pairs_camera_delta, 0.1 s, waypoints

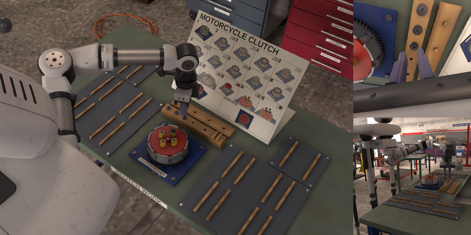R 27 -28 1286, -1 65 76, 24 -73 64, 20. Base. Camera 1026, 0 -65 -76

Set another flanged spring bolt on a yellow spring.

position x=+0 y=+6 z=+14 rotation rx=+0.1 ry=-10.1 rz=-11.8 | base forward=+0 left=+0 turn_left=+0.0
